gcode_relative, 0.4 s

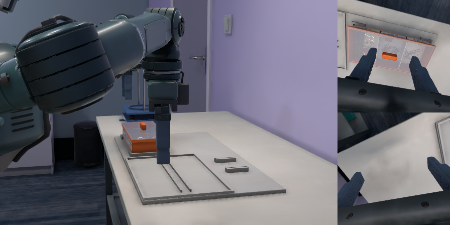R 394 -136 959, 0 0 -100, 0 100 0, 110. L 299 447 972, 0 0 -100, -18 98 0, 58. Base. Camera 377 -887 1157, 4 98 -18, 100 -4 0

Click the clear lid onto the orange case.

T2 G91 G1 X-9.6 Y-1.9 Z5.1
